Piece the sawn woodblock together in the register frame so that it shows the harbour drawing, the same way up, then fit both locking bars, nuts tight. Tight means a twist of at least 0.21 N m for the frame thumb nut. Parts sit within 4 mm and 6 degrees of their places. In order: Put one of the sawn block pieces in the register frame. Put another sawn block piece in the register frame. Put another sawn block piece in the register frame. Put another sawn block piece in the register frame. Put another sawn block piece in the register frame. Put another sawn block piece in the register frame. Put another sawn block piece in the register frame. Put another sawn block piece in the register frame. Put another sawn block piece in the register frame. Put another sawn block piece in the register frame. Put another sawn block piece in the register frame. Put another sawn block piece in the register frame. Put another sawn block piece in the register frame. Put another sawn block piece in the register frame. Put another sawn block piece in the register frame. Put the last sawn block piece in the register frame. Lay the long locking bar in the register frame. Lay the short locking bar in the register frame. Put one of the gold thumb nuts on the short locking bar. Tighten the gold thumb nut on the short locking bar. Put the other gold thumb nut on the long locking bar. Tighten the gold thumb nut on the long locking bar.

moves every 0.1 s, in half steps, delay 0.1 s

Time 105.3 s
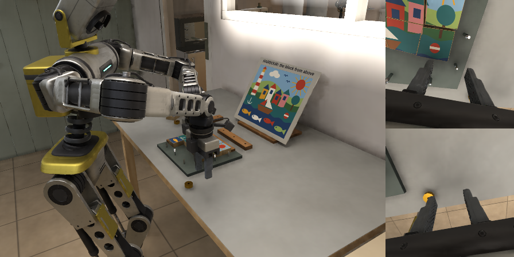C525 R501634451500600500551500414045e463553395 L497642491508599487549485414054e484585570

L504516502
L506506503
L506500503
L504500504
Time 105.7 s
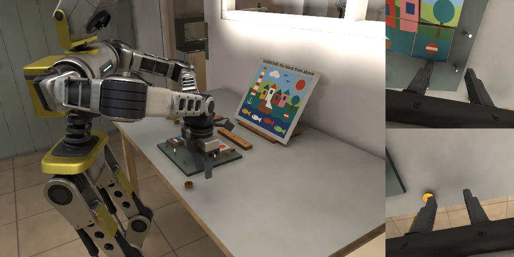C525 R501634451500600500551500414045e463553395 L497645490508599485549483414054e483587570

hold
hold
hold
L498492498
L496482500
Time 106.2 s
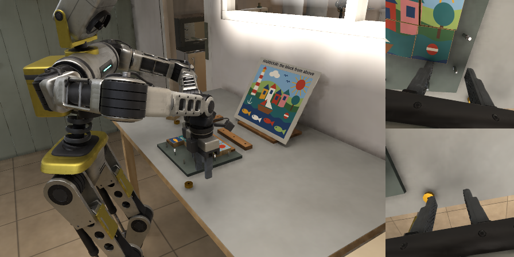C525 R501634451500600500551500414045e463553395 L498645491508599485549483414054e483587570

L493466513500498500500
L491458533500496500500
L483470570502492502500
L473488605504486502511e469484594
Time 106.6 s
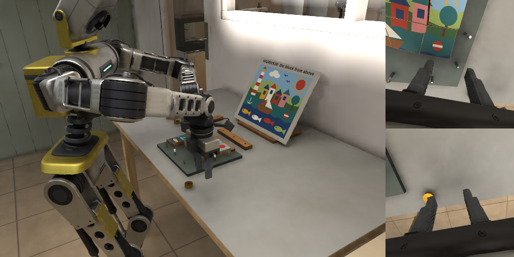C525 R501634451500600500551500414045e463553395 L496638494509598485550483415054e483584574

L468498622504482504500e455484607
L467500624504484504500e443482608
L467502626505484506500
L465502626507484505500
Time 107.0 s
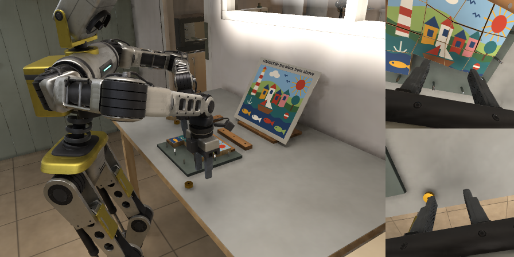C525 R501634451500600500551500414045e463553395 L490637518509599489559486421065e474581596

L467500626507484505500
L467500624504482504500
L467500626504482504500
L467500626505484506500
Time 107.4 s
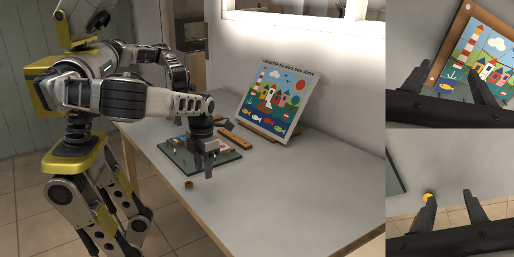C525 R501634451500600500551500414045e463553395 L483637545507600493569490429065e454576616

L467500624505484506500
L467500624505484506500
L467498624505484506500
L467498624504484504500
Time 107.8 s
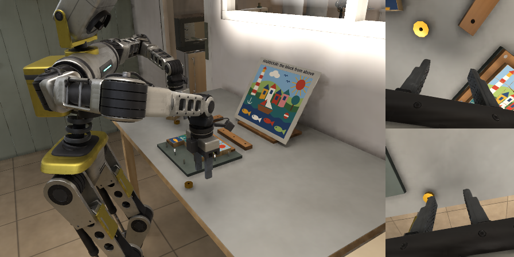C525 R501634451500600500551500414045e463553395 L476637572504600496578495437065e429565628

L468500622504484504500e406460502
L468500614503484506500e419468496
L477500587502488504500e449482493
L484500558502492502500
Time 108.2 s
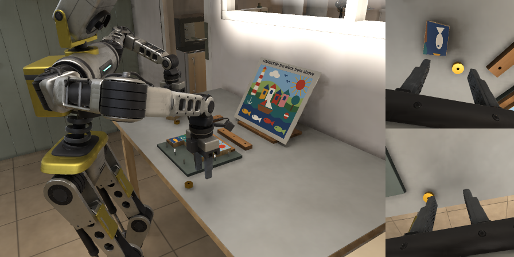C525 R501634451500600500551500414045e463553395 L469636598501600499585498447065e408556629

L493500529502496502500
L499498510
L500500502
hold
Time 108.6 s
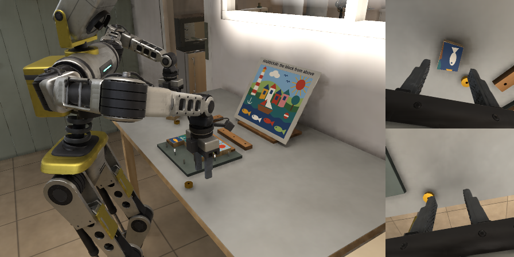C525 R501634451500600500551500414045e463553395 L467636606500600500587500450065e404555628

hold
L500522500
L502544500
L502554500
L500552498
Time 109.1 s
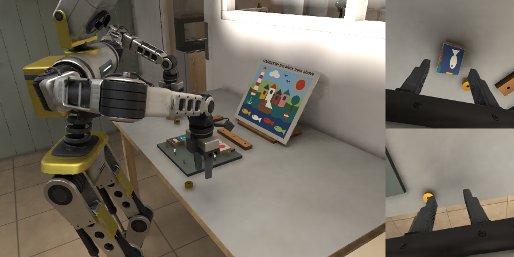C525 R501634451500600500551500414045e463553395 L467641606500600500587500450065e406555628

L500540498
L500524500
L500512500
hold
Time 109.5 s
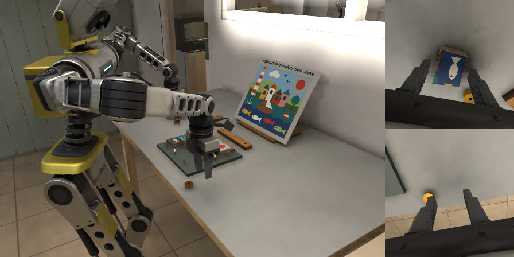C525 R501634451500600500551500414045e463553395 L467650606500600500587500450065e410557629

L500500500
L500500500500500500478
hold
hold
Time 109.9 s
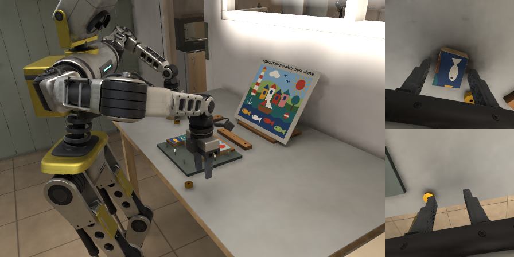C525 R501634451500600500551500414045e463553395 L467650606500600500587500450053e410557629

hold
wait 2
L500478500
L500454496500502500500
L502440476500516500500
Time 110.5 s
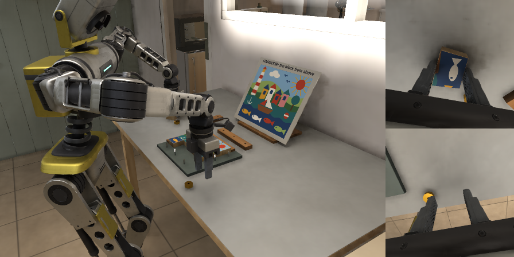C525 R501634451500600500551500414045e463553395 L467649606500600500587500450045e410557629

L507440447500536500500
L511460412500560500500
L514486386500580500500
L515498374500588502500
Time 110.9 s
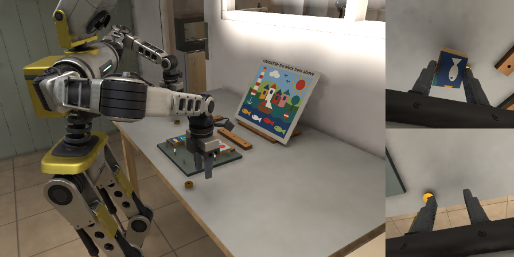C525 R501634451500600500551500414045e463553395 L468637595500600500571500430045e410557629

L515500372500590502500
L515500370498590500500e624554475
L515498370498588500500
L517496372500588500500
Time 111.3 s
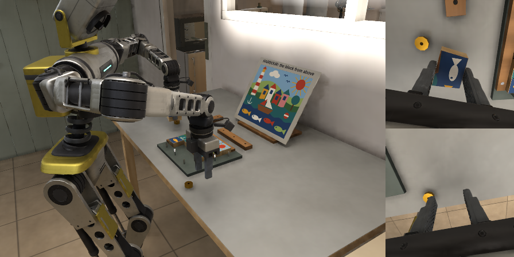C525 R501634451500600500551500414045e463553395 L471637568500600500512500401045e433568627

L515500372500590500500
L515500372498590500500
L513498372498588500500
L512498384500580500500e594516396
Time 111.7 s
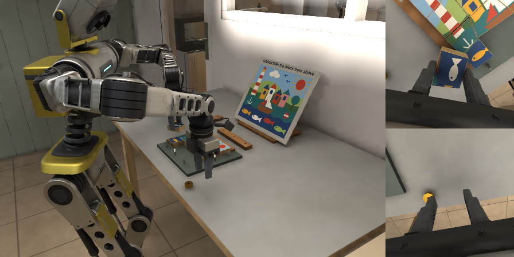C525 R501634451500600500551500414045e463553395 L475637540500600500448500415045e462578611

L510500400500568500500e573504404
L507506433498546500500
L504510461498526498500
L502510484498512498500
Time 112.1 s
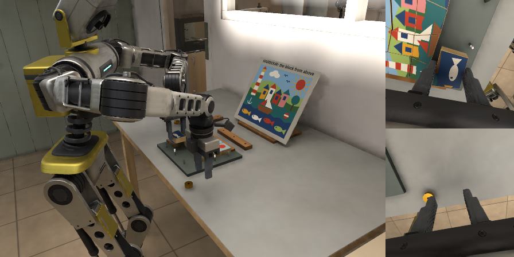C525 R501634451500600500551500414045e463553395 L477637519500600501413500450045e477580591

hold
L500502498
L500500500500500500500
hold
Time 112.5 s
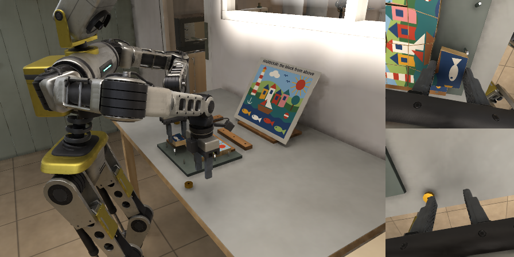C525 R501634451500600500551500414045e463553395 L477638517500600500411500455045e478581589

hold
L500516500
L502530498
L500536498
L500532500
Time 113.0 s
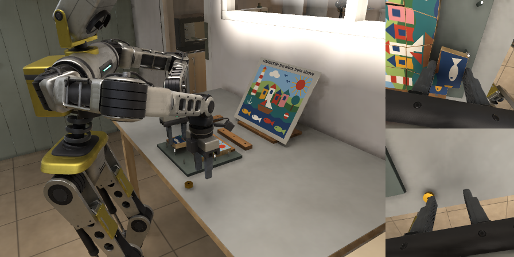C525 R501634451500600500551500414045e463553395 L477641517500600500411500455045e478583589

L500524502
L500514502
L498508502
L500504502500500500503
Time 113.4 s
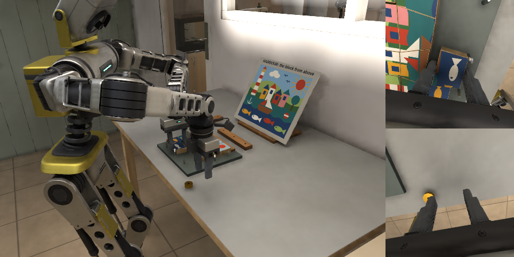C525 R501634451500600500551500414045e463553395 L477647517500600500410500455045e477585589

hold
L500498500
L500494498505500489500
L500490498510500479500
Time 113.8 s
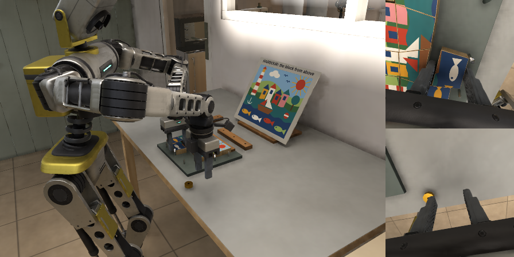C525 R501634451500600500551500414045e463553395 L477647517500600500410500455048e477585589

L500490498512498477500
L500492500512496479500
L502494502507494487500
L506498501504492496500
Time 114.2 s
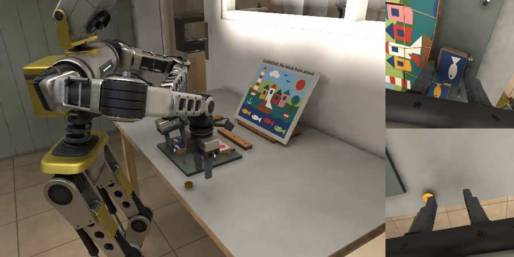C525 R501634451500600500551500414045e463553395 L477645517516598508413518455048e479585584

L511500505
L513500507500498500500
L513500509
L513500509
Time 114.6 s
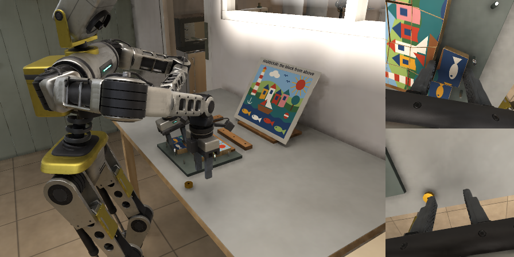C525 R501634451500600500551500414045e463553395 L479645518517598510415520452048e479585584

hold
hold
L500500500
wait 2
L498492500
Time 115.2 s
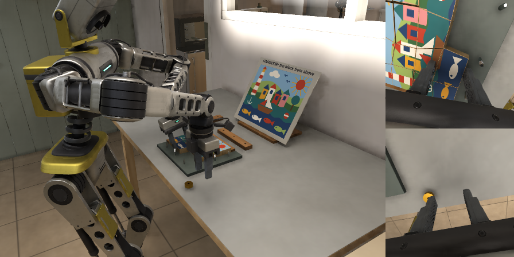C525 R501634451500600500551500414045e463553395 L481645519517598510415520452048e479585585

L498482500
L501466512498496500500
L505458534498490500500
L514470575496476500500
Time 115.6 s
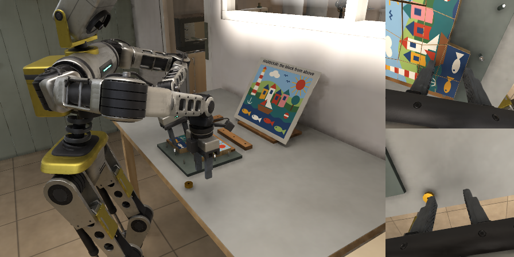C525 R501634451500600500551500414045e463553395 L481640521517598509416519450048e479583586

L521488608492466501512
L523498628490460499500e408464618
L524500632492460499500
L525500630492460499500
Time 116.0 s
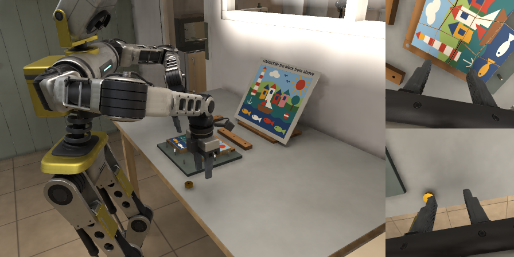C525 R501634451500600500551500414045e463553395 L485637544515599508431516429060e466577607

L526500632492458497500
L528500632493458495500
L526500632493460495500
L528498632493460495500
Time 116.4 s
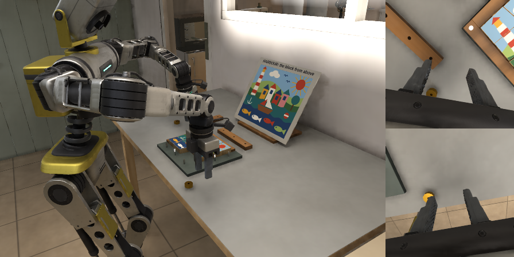C525 R501634451500600500551500414045e463553395 L491637572516599506456512411060e442569624

L526498632493458495500
L528500632493458495500
L528500632495460494500
L528498632495460492500
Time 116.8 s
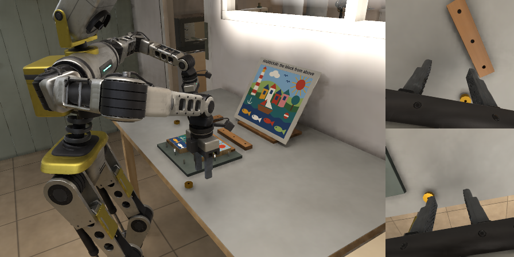C525 R501634451500600500551500414045e463553395 L497637601517598506486508401060e426564628

L526498632495460492500
L526500632497458492500
L528500634497458490500
L528500632497460490500
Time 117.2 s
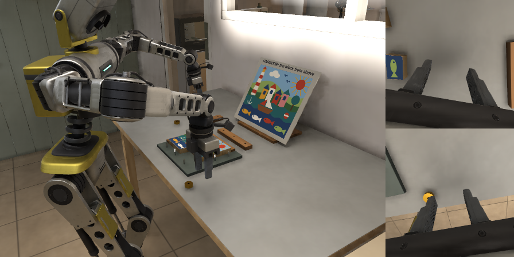C525 R501634451500600500551500414045e463553395 L503637629520598508517505402060e422562629

L526498632499460492500
L527498628499460492500
L526500620501462492500
L519502590501472494500
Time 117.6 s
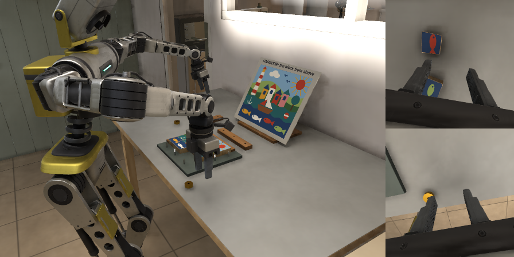C525 R501634451500600500551500414045e463553395 L509636658524596513545501411060e428565628

L512500557502482496500e533506493
L507500527
L505498510502496498500
L502502502
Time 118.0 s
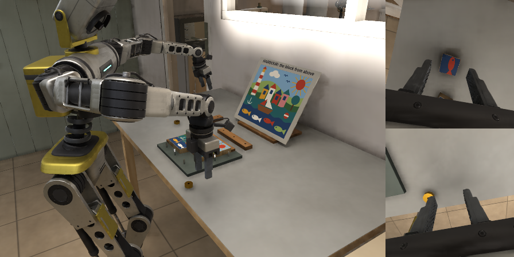C525 R501634451500600500551500414045e463553395 L511636669524596516555500417060e436567626

L500500500500500500500
hold
hold
L502522498
L504544496
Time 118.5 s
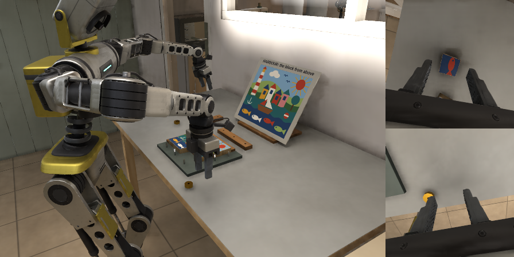C525 R501634451500600500551500414045e463553395 L511636669524596516556500417060e436567626

L504556496
L502552498
L500540500
L500526500
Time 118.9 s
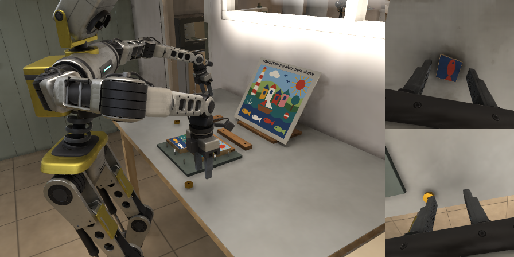C525 R501634451500600500551500414045e463553395 L511647668524596516556500417060e439571625

L500512500
hold
L500502498
L500502500500500500478
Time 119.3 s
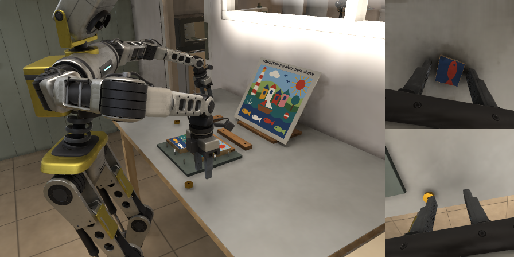C525 R501634451500600500551500414045e463553395 L511650668525596516556500417060e440572624

hold
hold
hold
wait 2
L500476500
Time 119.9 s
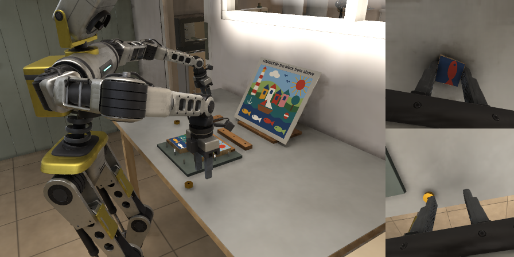C525 R501634451500600500551500414045e463553395 L511650668525596516556500417040e440572624

L500450496500504500500
L497436474500522500500
L492440446500544500500
L489462415500568500500
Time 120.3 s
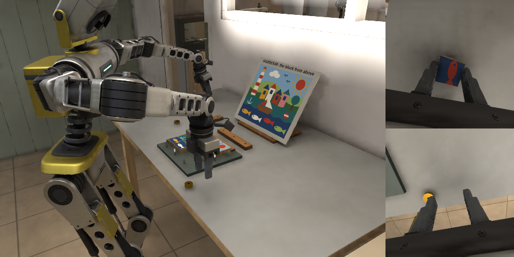C525 R501634451500600500551500414045e463553395 L511642666526596515550500413040e436568626

L487486393500584500500
L484498381500592500500
L482500379498596500500
L482500379498596500500
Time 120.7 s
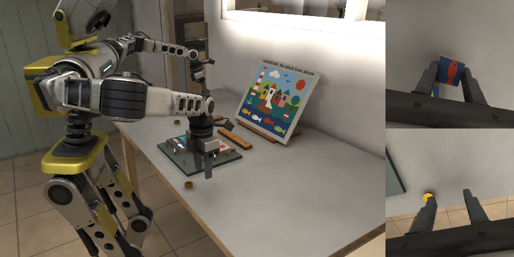C525 R501634451500600500551500414045e463553395 L508637645530595499495501400040e425564629

L480502379498596502500
L478502382500594502500
L478500384498594500500
L478498384498594500500
